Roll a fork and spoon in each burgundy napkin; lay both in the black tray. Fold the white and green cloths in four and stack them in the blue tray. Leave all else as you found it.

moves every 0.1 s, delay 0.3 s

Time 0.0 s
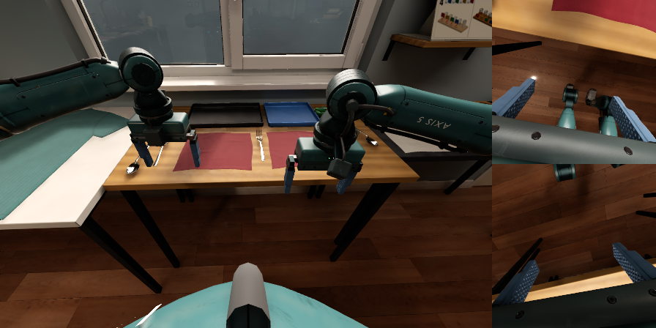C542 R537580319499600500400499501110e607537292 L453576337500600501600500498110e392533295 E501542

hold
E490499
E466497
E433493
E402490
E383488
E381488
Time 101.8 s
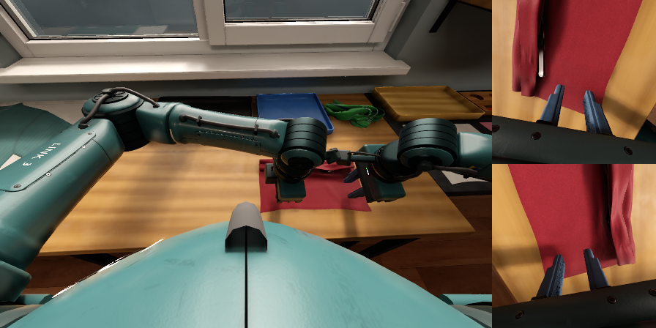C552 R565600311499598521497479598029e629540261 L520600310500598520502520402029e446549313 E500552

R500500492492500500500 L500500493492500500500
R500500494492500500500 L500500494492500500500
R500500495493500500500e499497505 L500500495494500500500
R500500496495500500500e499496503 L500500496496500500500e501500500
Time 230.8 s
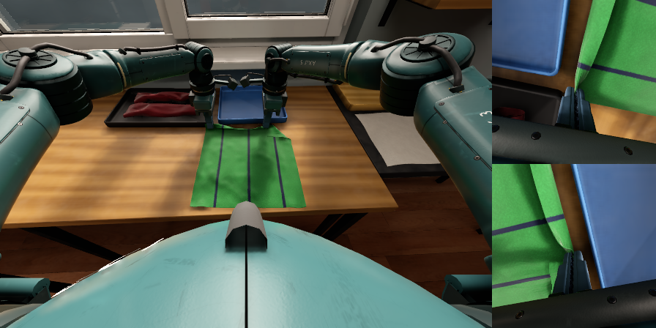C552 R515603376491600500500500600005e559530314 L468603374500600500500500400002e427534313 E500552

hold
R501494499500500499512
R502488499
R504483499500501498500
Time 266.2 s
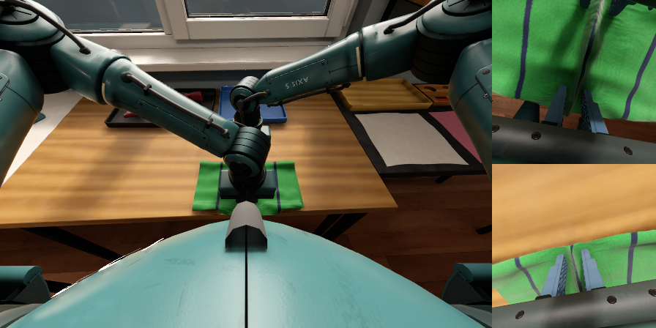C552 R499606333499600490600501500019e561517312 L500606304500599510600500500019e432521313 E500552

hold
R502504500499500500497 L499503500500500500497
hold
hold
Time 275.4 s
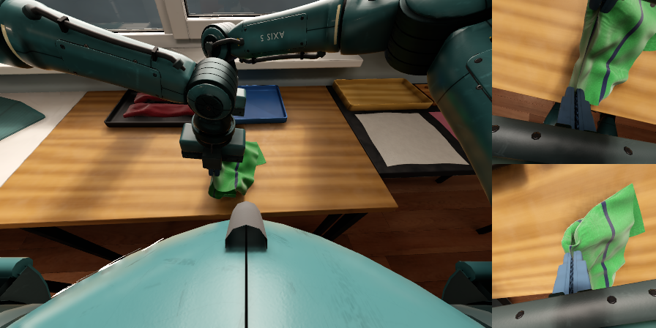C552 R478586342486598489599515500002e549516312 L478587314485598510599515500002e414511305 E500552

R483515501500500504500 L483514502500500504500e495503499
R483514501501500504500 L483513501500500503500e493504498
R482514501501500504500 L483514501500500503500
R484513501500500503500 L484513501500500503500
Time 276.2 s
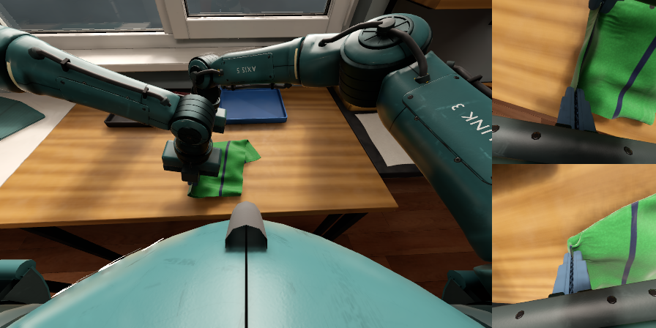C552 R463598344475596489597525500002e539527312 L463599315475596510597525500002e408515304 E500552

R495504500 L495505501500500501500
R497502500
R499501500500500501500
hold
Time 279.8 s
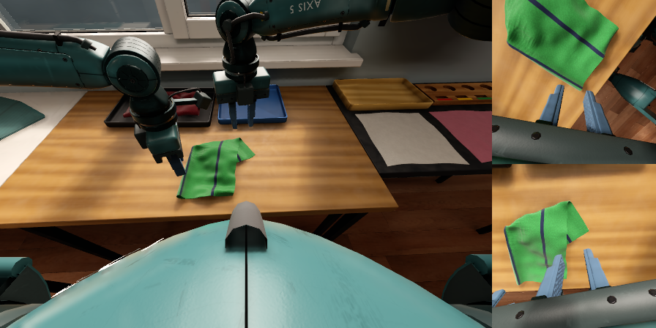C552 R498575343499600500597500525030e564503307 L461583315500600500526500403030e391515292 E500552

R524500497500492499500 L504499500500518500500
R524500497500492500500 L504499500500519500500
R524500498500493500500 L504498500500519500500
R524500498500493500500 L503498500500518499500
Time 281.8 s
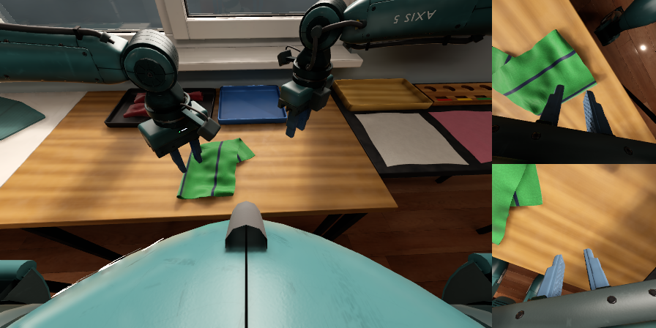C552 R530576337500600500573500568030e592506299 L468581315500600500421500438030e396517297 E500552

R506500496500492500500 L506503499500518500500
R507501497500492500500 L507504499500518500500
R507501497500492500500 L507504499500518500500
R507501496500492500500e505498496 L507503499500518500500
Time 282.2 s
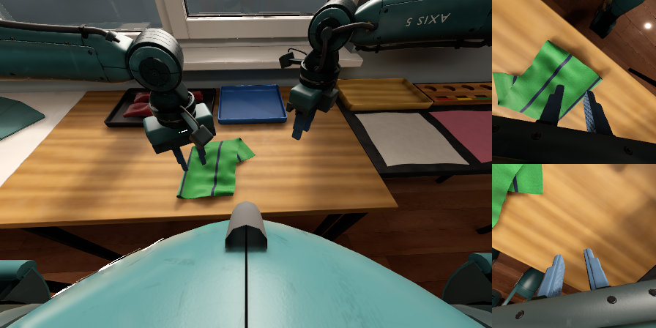C552 R532576336500600500564500577030e595506297 L470581315500600500407500463030e397517298 E500552

R507501496500492500500 L506504499500518500500
R507500496500491500500 L506504499500518500500
R507500497499491500500 L507504499500518500500
R507501497499492500500 L507504499500518499500e505500503
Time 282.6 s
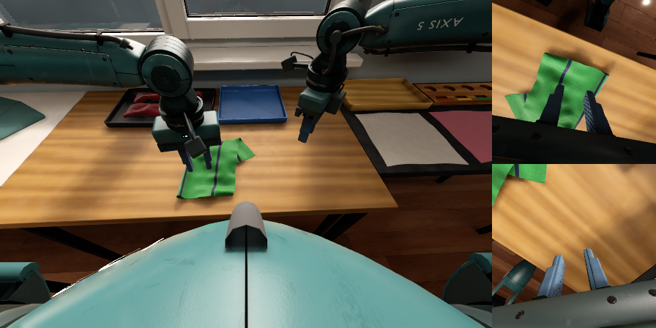C552 R536576334500600500554500584030e598507295 L473583315500600500400500490030e400519300 E500552

R507501496500492500500 L507504499500518499500
R507501496500492500500 L506503499500518500500
R507500497500492500500 L506503499500518500500
R506501497500491500500 L506504499500518500500
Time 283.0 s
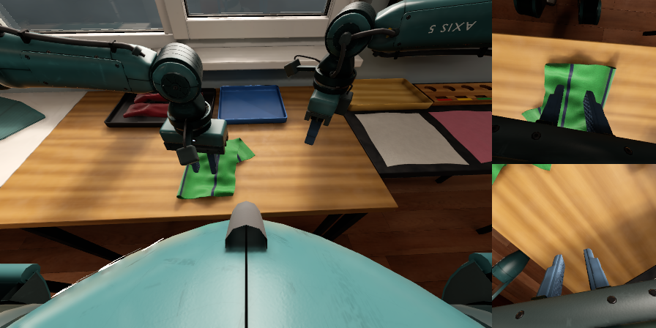C552 R539577333500600500542500591030e601508293 L476584314500600500402500518030e403519302 E500552

R507501497500491500500 L507504499500518500500
R507501497500492500500 L507504499500518500500
R506500497500493500500 L506504499500517500500
R506500496500493500500 L506503499500516500500
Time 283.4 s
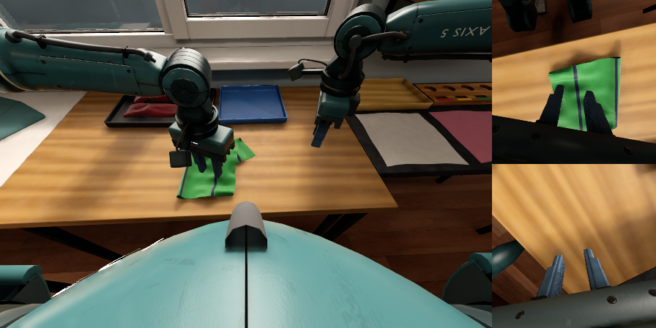C552 R542577331500600500529500596030e604509291 L479586314500600500411500545030e405521304 E500552

R506501497500493500500 L506503500500516499500e504500502
R506501498500493500500 L505503500500515499500
R505500498500494500500 L505503499500513500500
R504500497500495500500 L505502499500512500500
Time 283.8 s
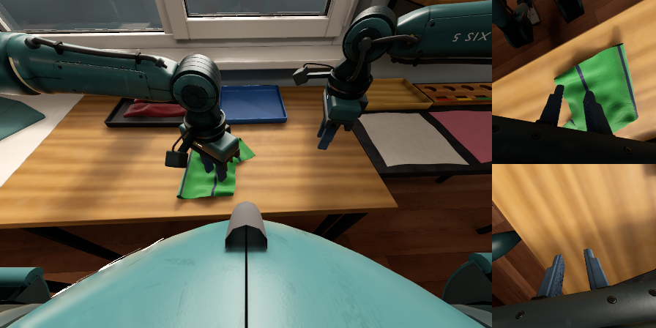C552 R545577330500600500519500598030e607510289 L482588314500600500425500566030e408522305 E500552

R504500497500495500500 L504502499500511500500
R504500498500495500500 L503502500500510500500
R504500499500495500500 L504502500500510500500
R503501499500496500500 L504502500500509500500
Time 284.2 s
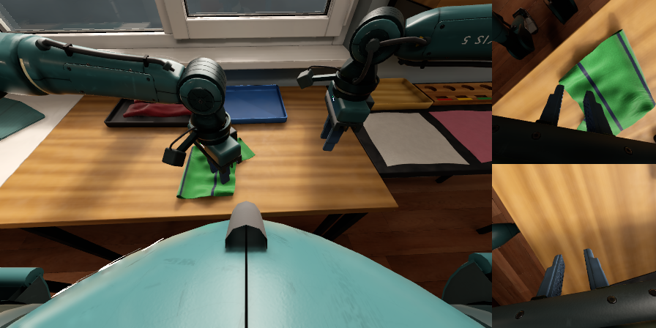C552 R547577329500600500510500599030e609511288 L484589313500600500439500579030e410523306 E500552

R503501498500497500500 L503502499500508500500
R503500498500497500500 L502501499500506500500
R502500499500497500500 L502501500500505500500
R502500499 L501501500500505500500
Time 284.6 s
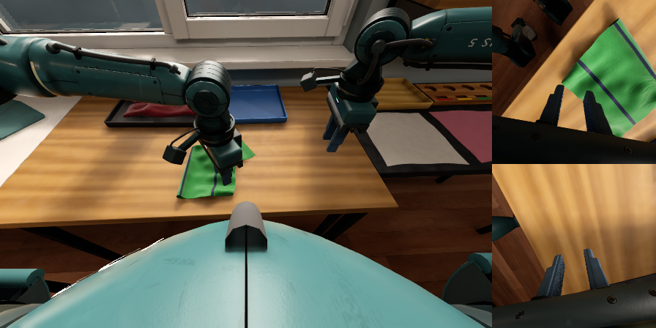C552 R548577328500600500504500600030e610511287 L485589313500600500451500587030e411524307 E500552

R502500499499499499500 L501501500500504500500
hold
R500500500500499500500
hold
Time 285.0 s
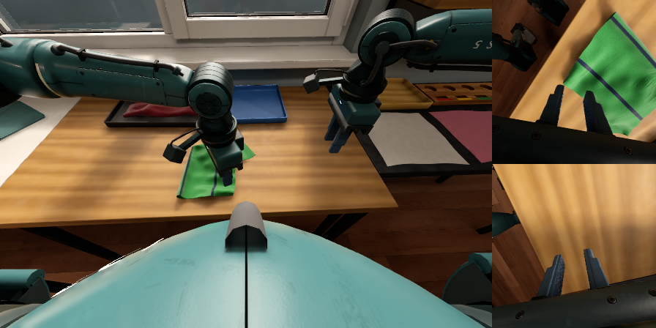C552 R549577328500600500501500600030e611512286 L486590313500600500457500590030e412524308 E500552

hold
L500503500500500500497
L500506501
L500510503
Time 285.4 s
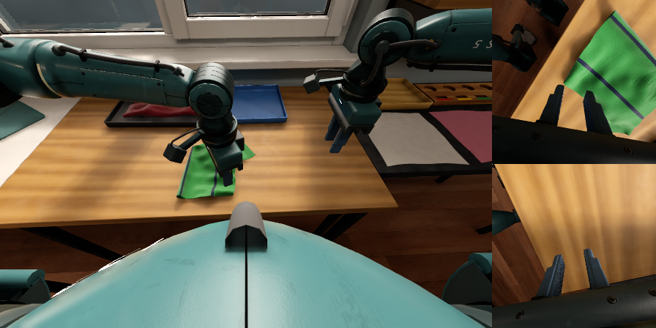C552 R549577328500600500500500600030e611512286 L486590313500600500457500590030e412524308 E500552

L500513504
L500514504e500503501
L500514504
L500513504
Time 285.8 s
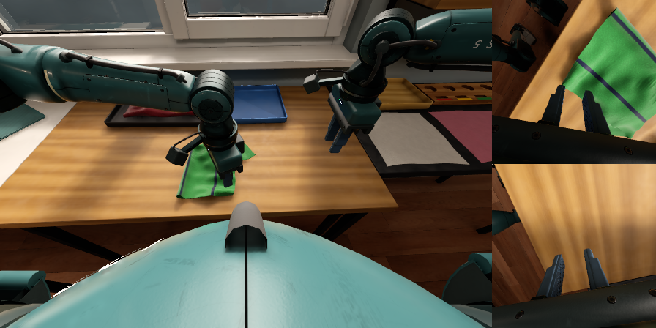C552 R549577328500600500500500600030e611512286 L486594314500600500457500591027e412527308 E500552

L499514502
L499514502
L500514501
L501511501
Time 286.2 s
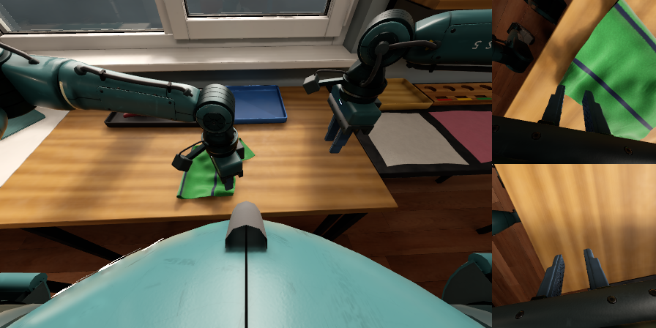C552 R549578328500600500500500600030e611512286 L486600315500600500458500591027e413529309 E500552

L500507500
L500504500
hold
L500500500
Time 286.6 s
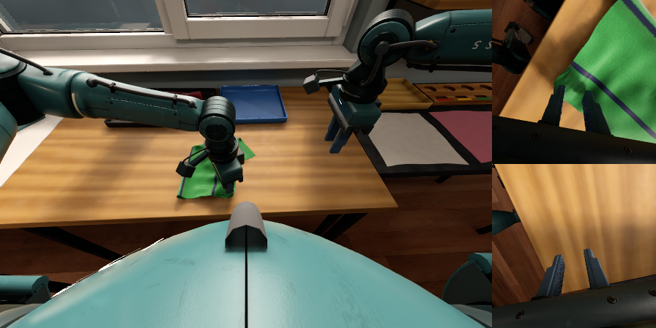C552 R549577328500600500500500600030e611512286 L486605316500600500458500591027e413532309 E500552

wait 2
L500503500
L500507500
L500506500
L500506500
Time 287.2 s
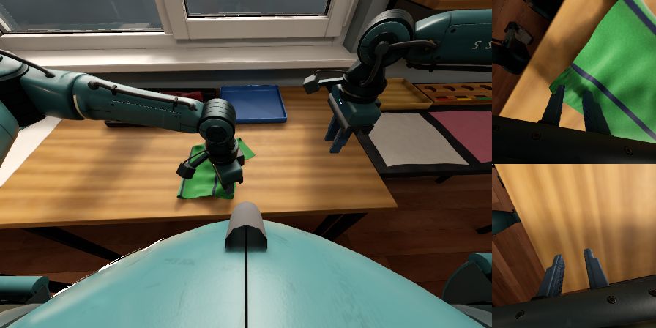C552 R549577328500600500500500600030e611512286 L486606316500600500458500591027e413533309 E500552

L500505500
L500504500
L500503500
hold
L500502500
hold
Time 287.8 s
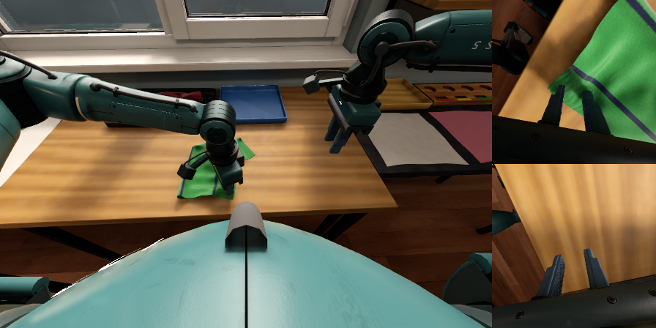C552 R549577328500600500500500600030e611512286 L486606316499600500458499591027e414533309 E500552

L500503500
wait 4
L500502500499500499492
hold
L500503500500500500500
L500503500500500500492
hold
L500503500500500500495
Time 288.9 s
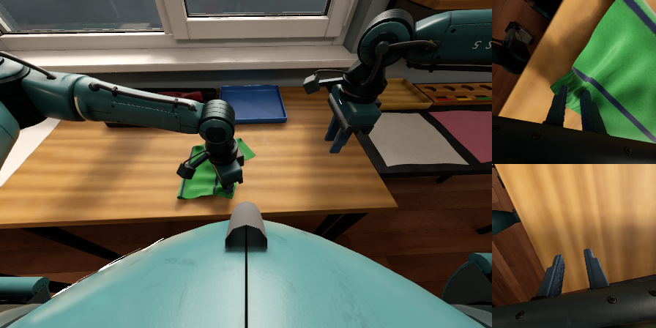C552 R549577328500600500500500600030e611512286 L486606316500600500457500590019e413533309 E500552

hold
L499503500500500500497
hold
hold
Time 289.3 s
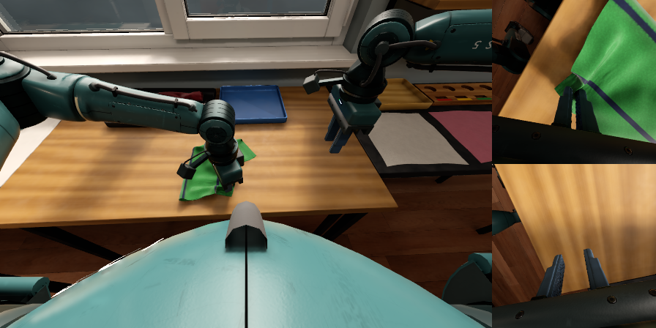C552 R549577328500600500500500600030e611512286 L486606316500600500457500590004e413533309 E500552

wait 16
R498501500500500500497 L498499499500499500500
R497501499 L497495499500497500500
R495501499 L496490500500494500500
R495501498 L495486500500492500500
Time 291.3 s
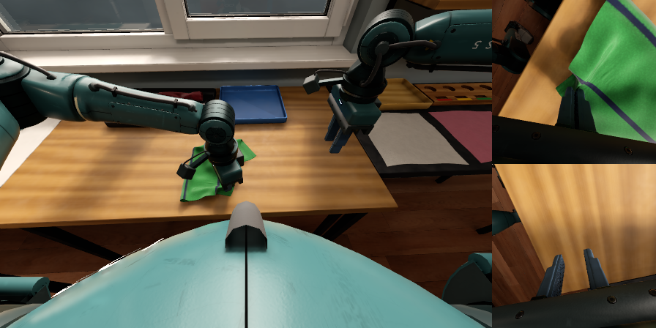C552 R549577328500600500500500600030e611512286 L486606316500600500457500590002e413533309 E500552

R494501498 L494484500500491500500
R492501498 L493483499500490501500
R491502497e494495504 L492485499500488501500
R490502496 L490488500499486500500
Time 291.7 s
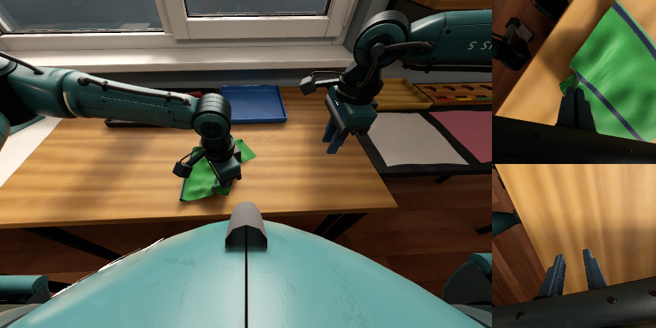C552 R547578327500600500500500600027e609512287 L484602316500600500449500586002e410530308 E500552

R489502496 L489490500499484500500
R488502496 L489491499500483500500
R487502496 L488490500500482501500
R486502495 L487490500500482501500
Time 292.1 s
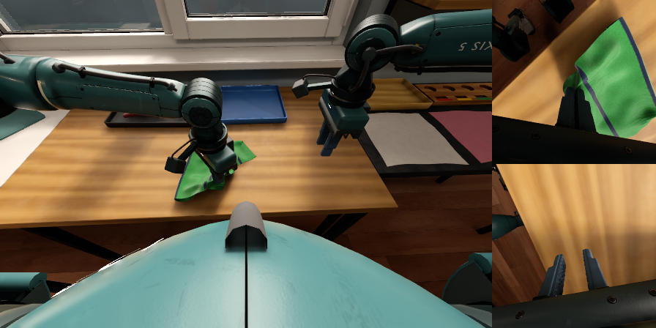C552 R543579326500600500500500600027e607510290 L480595316500600500433500574002e406527305 E500552

R486503496 L488490499500482500500e489492492
R486503496 L488490499500481500500e487492491
R487503496 L487490500500481500500e488494491
R487503496 L487491500500481501500e489496492
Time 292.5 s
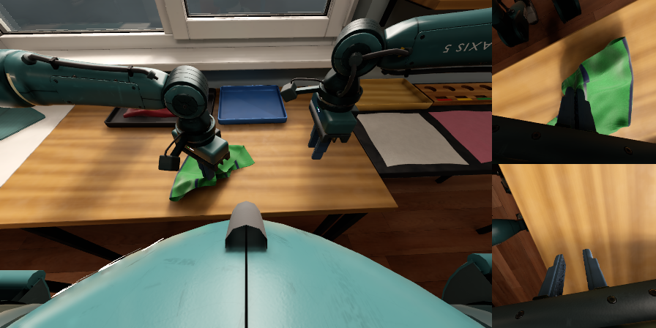C552 R537580324500600500500500600027e603509293 L475591315500600500415500553002e401525302 E500552

R486503497 L487493500500481501500e490496492
R486503497 L487495500500482500500e489498491
R486503498 L487497500500482500500e487497490
R486503498 L487498500500481500500
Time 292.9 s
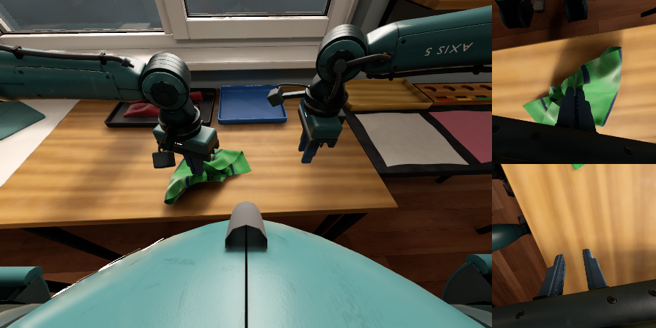C552 R531581322500600500500500600027e598509296 L469587315500600500404500527002e396523298 E500552

R487503497 L487499500500481500500
R487503497 L487499500500482501500
R486503497 L487498500500482501500
R486503497 L487498500500481500500
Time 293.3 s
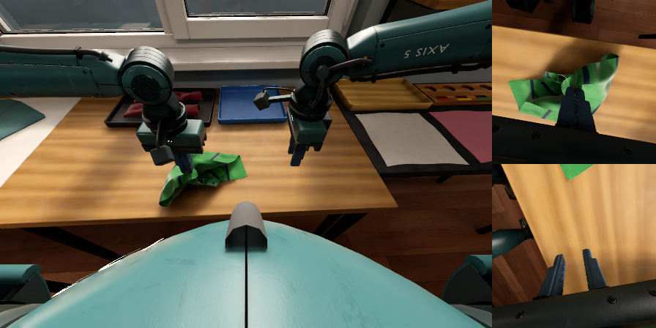C552 R525582321500600500500500600027e593509299 L463585315500600500400500498002e390522294 E500552

R486503497 L486499500500481500500
R486503497 L486499500500482500500
R487504497 L487498500500482500500
R487504498e487497505 L487498500500481500500
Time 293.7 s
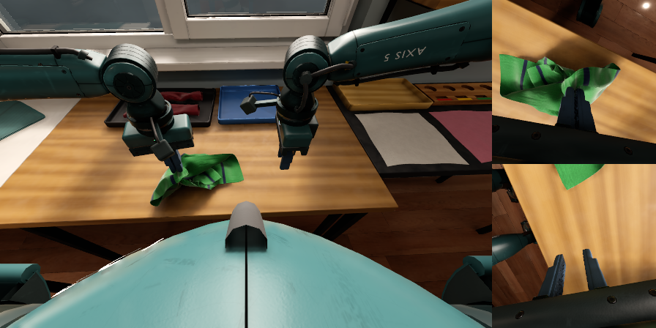C552 R519584319500600500500500600027e588509302 L457584315500600500405500470002e386522289 E500552

R486503498 L487499500500481501500
R486503497 L486500500500482501500
R486503497 L486503500500482500500
R486503497 L487505500500481500500e493501490
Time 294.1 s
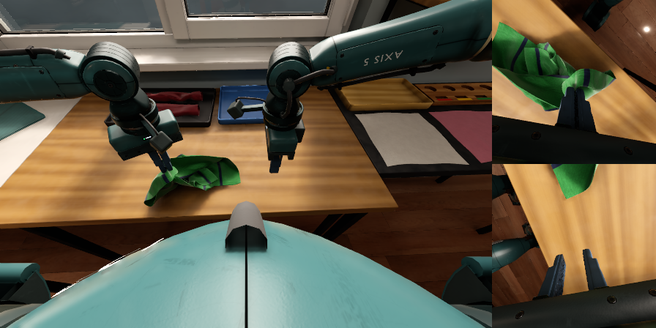C552 R513585318500600500500500600027e582508305 L451584315500600500417500444002e382523285 E500552

R486503497 L487506500500481500500e493501490
R487503497 L486506500500482500500e491503488
R486503497 L486507500500482500500
R486503497 L487506500500481500500
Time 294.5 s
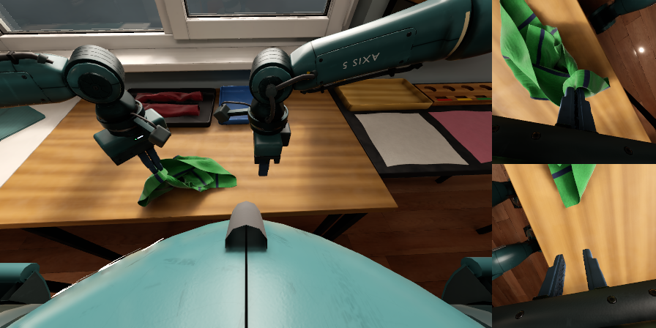C552 R506587317500600500500500600027e576509307 L445585315500600500436500423002e378524280 E500552

R487503497 L487506500500481500500
R487504497 L487506500500483501500
R488503498 L488506500500485501500
R490502498 L489505500500486500500
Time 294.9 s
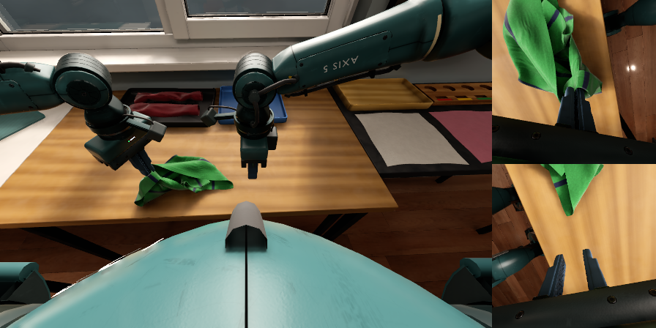C552 R500588316500600500500500600027e570509308 L439588315500600500461500408002e375526275 E500552

R491502498 L491504500500487500500
R492502499 L492504500500488500500
R493502499 L493503501500490500500
R494501499 L494503500500492500500
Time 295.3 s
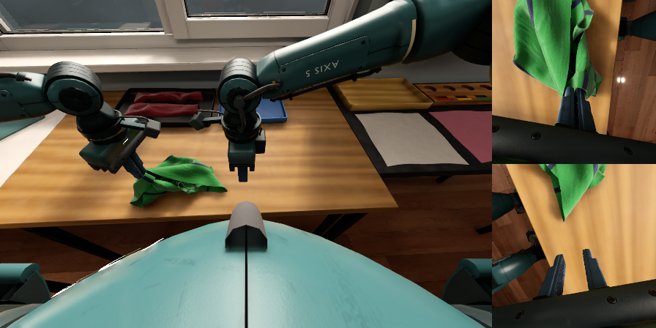C552 R495589314500600500500500600027e566510309 L434590315500600500483500402002e372528272 E500552

R495501499 L495502500500494500500
R497501499 L497501500500495500500
L498501500
R499500500
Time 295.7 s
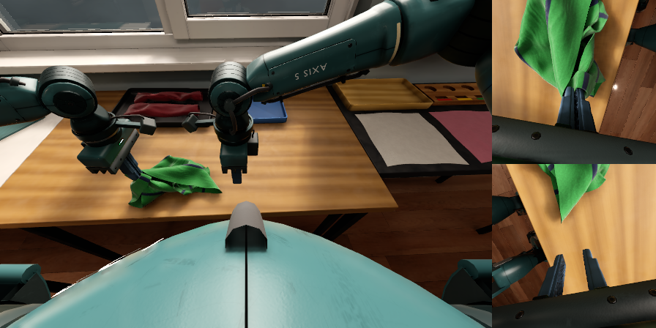C552 R492590314500600500500500600027e563511310 L430592315500600500498500400002e371529269 E500552

L500500500
R500500500
hold
hold
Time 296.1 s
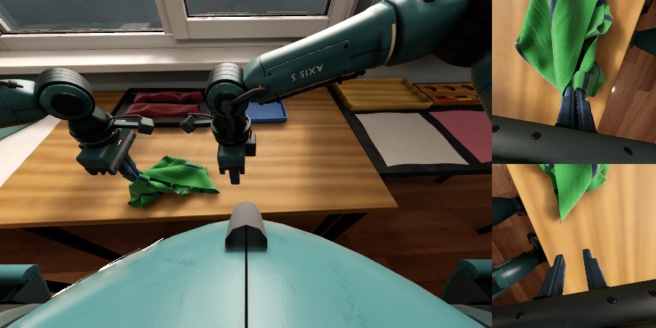C552 R492590314500600500500500600027e562511310 L430592315500600500500500400002e371529269 E500552

hold
R501500500
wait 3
R502498500500500501500 L501497500
R504496501500500502500 L501493501
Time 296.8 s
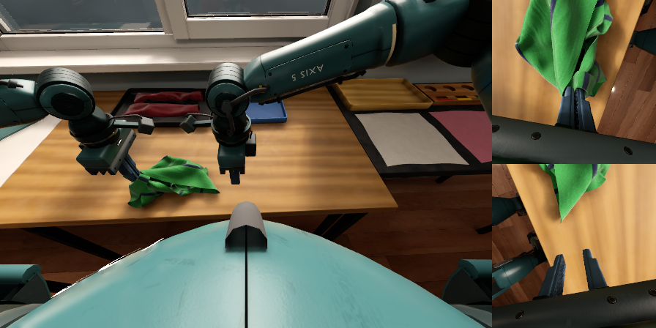C552 R492590314500600500500500600027e563511310 L430592315500600500500500400002e371529269 E500552

R507494501501500503500 L502489501501500500500
R509492501500500505500 L502487501
R510489502500500506500 L502484502501500500500e501491500
R512487503500500506500 L503481503502500500500
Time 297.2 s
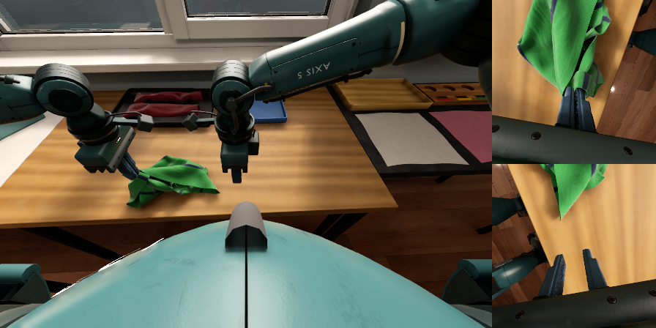C552 R494588314497600500500500600027e566510309 L430589315500600501500501400002e371528269 E500552

R515486503500500507500 L503478502
R516484503500500508500 L503475502502499500500
R517483503500500509500 L504474503502499501500
R518482503499500509500e535500484 L505473503502500501500
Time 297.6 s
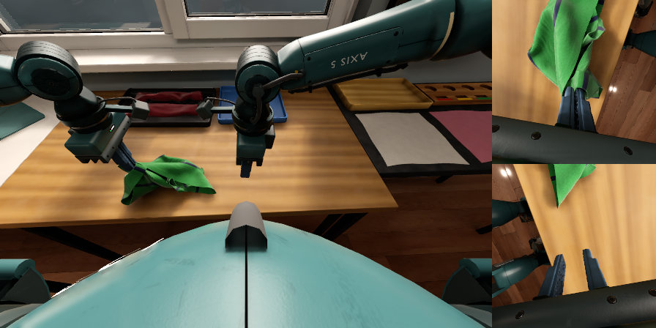C552 R499583315487599500500500600027e578510306 L432581316500600503500503400002e372525269 E500552

R519482503499500509500 L506473503502500500500
R517482503500500509500 L507473503503500500500
R514483504500500509500 L510474504503500500500
R512485504500500509500 L512475504503500500500
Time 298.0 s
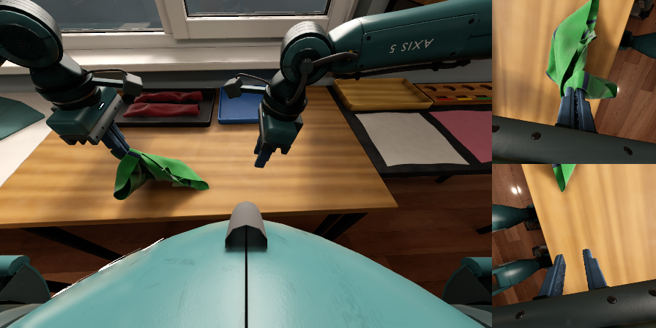C552 R507575317473596500500500600027e594510300 L434569317500600506500506400002e373521270 E500552

R509487504500500509500 L513475504
R506488504500500510500 L513475503503500500500e509484507
R504488505499500510500 L514475503503500500500
R504488504499500509500 L514475503503500500500
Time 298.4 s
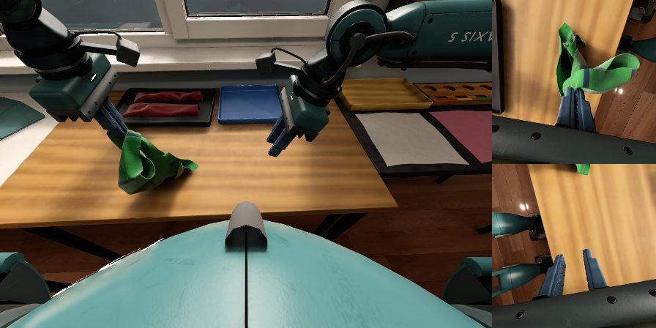C552 R513567319458591500500499600027e605514293 L440556319500599510500510401002e376516274 E500552

R504488505500500509500 L513475504503500500500
R504488505500500510500 L513476504503500500500
R504488505500500510500 L513475504503499500500
R504488505500500510500 L513475504503500500500
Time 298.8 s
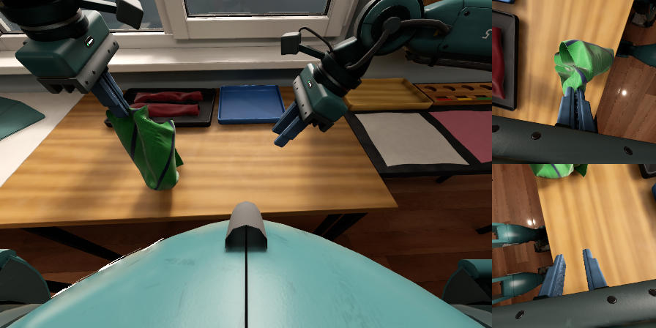C552 R515562320447585500500500600027e611518288 L445546320500599515500515401002e381509277 E500552

R504488504500500509500 L514475504503500500500e512483504
R504488504500500509500 L514476504503500500500
R504488504500500510500 L516478504503500500500
R504487505500500510500 L518480505504500500500
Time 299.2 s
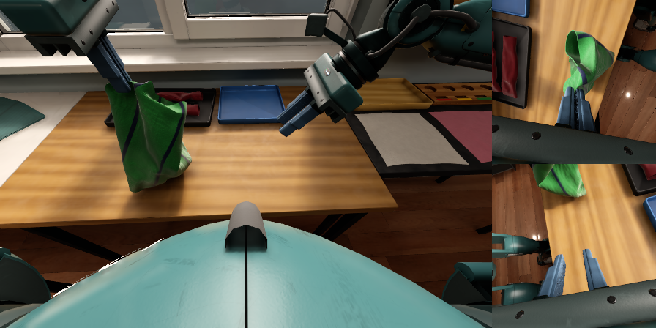C552 R517557323435576500500500600027e616522284 L451535322500598519500519402002e386502280 E500552

R505487505500500510500 L520480505504500500500
R505487504500500510500 L521481505504500500500
R504488504499500509500 L521483506505500499500
R503488504499500509500 L520484506505500499500
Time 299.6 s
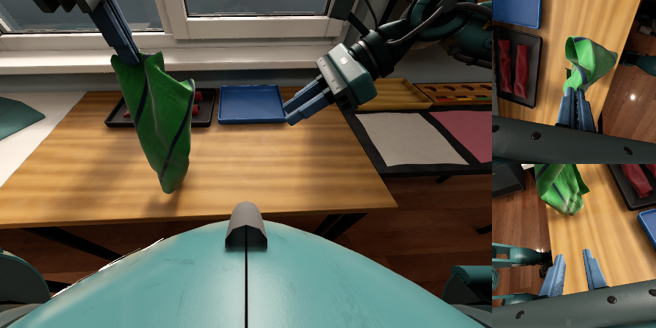C552 R519551325424565500500500600027e620526280 L459526324500597524500524403002e393496283 E500552

R504490504500500508500 L518485505504500500500e516486502
R504491504501500507500 L517487504503500500500
R503492503500500506500 L514489503503500500500
R502493502500500505500 L511491503503500500500
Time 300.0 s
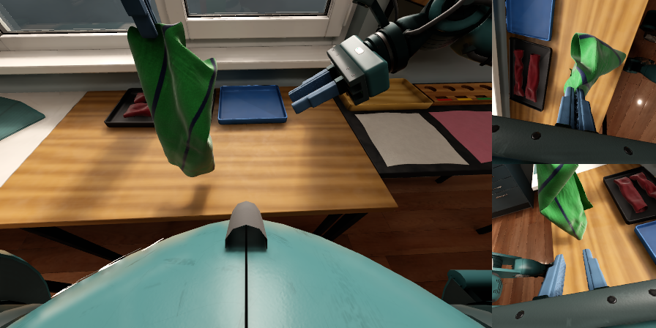C552 R521546326416555500500500600027e622529277 L468519326500595530500530405002e401491285 E500552

R502495502500500503500 L508493502
R501497501499500503500 L506495502502500500500
R500498500
R500499500 L501499500
